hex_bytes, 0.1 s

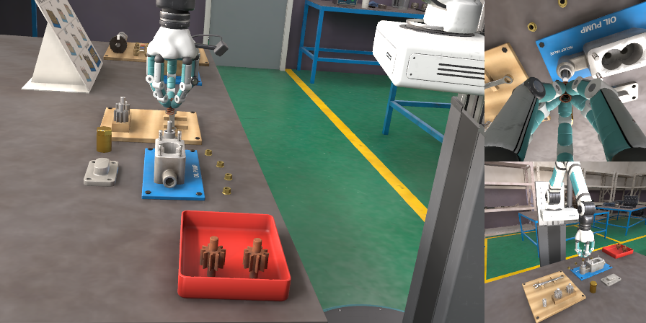R -121 308 1158, 0 100 0, -90 0 -43, 10, tips 0 -13 147, 13 -4 147, 9 11 146, -8 10 147, -13 -4 146. Camera 441, 3 35 94, 100 -9 0

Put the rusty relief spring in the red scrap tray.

8B480B7F4800800800FFF800800800800800800800800800800800800800800800
